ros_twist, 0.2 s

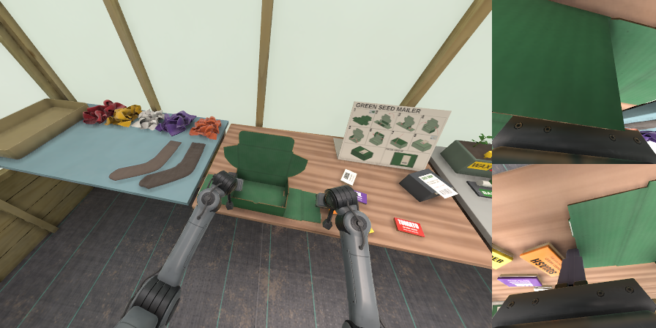R 626 -305 17, 40 -11 -91, 17 98 -5, 0. L 708 80 24, 58 -9 -81, 14 99 -1, 7. Base. Camera 240 4 672, 68 4 -74, 6 -100 0

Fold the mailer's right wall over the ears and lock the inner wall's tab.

right_twist: {linear: {x: 0.000, y: 0.001, z: 0.028}, angular: {x: 0.00, y: 0.00, z: 0.00}}
right_gripper: {position: 0.000}
left_twist: {linear: {x: 0.000, y: 0.000, z: 0.000}, angular: {x: 0.00, y: 0.00, z: 0.00}}
left_gripper: {position: 0.000}
cmd_vel: {linear: {x: 0.000, y: 0.000}, angular: {z: 0.00}}
